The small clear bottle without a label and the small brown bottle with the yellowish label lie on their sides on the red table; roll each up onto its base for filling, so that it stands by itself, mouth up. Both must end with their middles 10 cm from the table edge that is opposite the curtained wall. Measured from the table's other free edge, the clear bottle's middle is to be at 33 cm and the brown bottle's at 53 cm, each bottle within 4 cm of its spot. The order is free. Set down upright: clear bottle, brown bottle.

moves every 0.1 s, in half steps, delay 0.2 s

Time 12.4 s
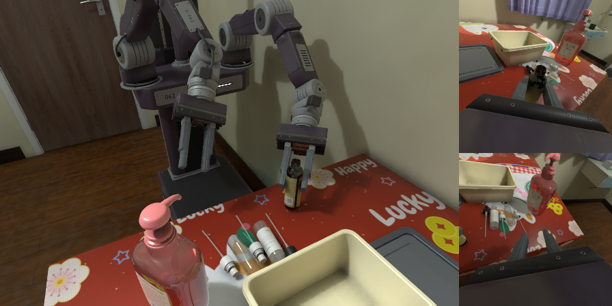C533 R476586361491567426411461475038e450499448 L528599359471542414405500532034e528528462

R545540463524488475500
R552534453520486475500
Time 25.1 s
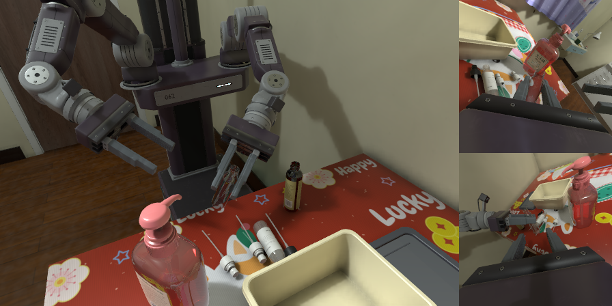C533 R463574357582551474458523412052e411506429 L491589345458544421411465528030e511531456

L485528490482506470500
L487536491485504475500
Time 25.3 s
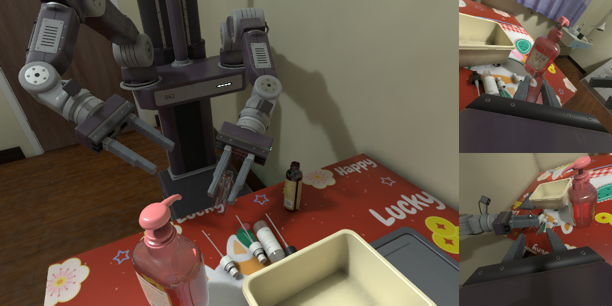C533 R463574357582551474458523412052e411506429 L490592344461544419408478532030e509533456

L488538492489504480500
L493532495
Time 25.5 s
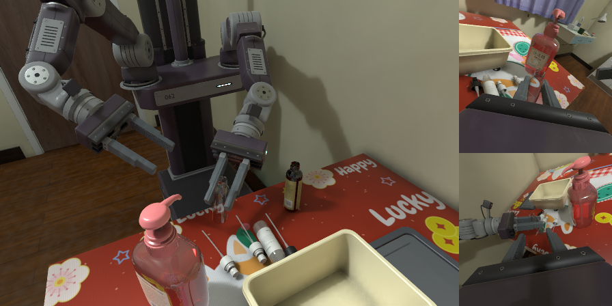C533 R463574357582551474458523412052e411506429 L488595342464543417407490535030e507535455

L497516501
hold
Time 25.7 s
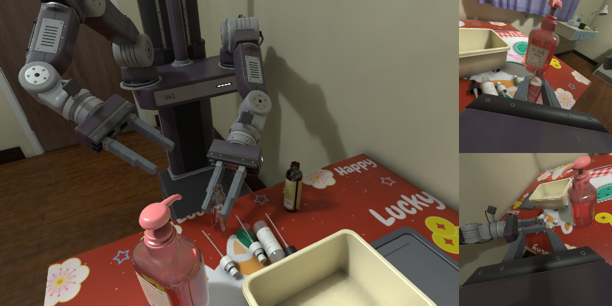C533 R463574357582551474458523412052e411506429 L487599341466542416407499537030e505539454

L499498504
L501498503
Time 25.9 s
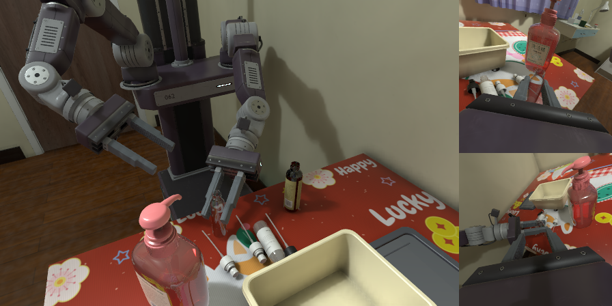C533 R463574356582551474458523412052e411506429 L486601341467542416407500537030e505541454

hold
hold
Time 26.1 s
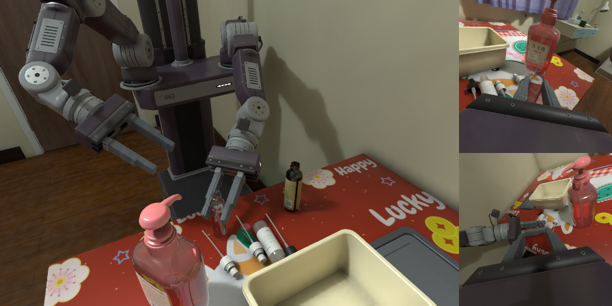C533 R463574357582551474458523412052e411506429 L486601341467542416407500537030e505541454

hold
hold
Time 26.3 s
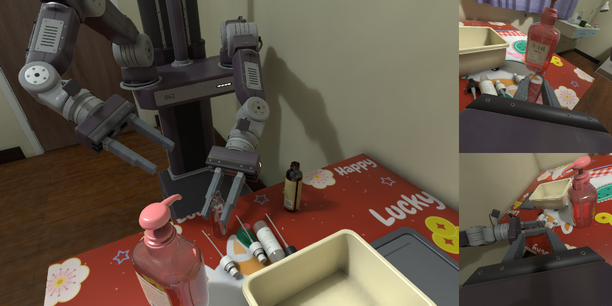C533 R463574357582551474458523412052e411506429 L486602341467542416407500537030e505541454

R503496502 L502496504
hold
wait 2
